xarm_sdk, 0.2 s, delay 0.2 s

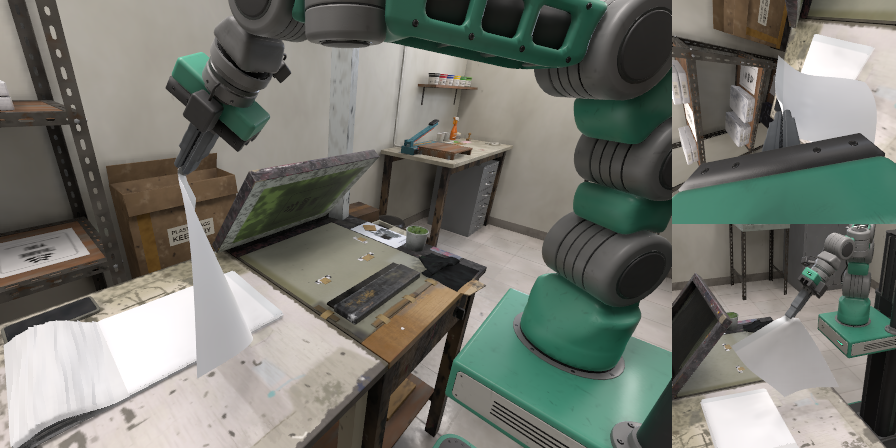R 549 402 1199, 67 15 -73, -60 -47 -65, 2. Camera 71 598 1313, 61 -68 -40, -73 -68 5
arm.set_servo_cartesian([548.7, 401.9, 1198.8, -138.4, -13.0, -63.4])
arm.set_gripper_position(13)

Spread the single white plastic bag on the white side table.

arm.set_servo_cartesian([560.8, 503.5, 1196.4, -134.7, -12.3, -64.4])
arm.set_gripper_position(33)
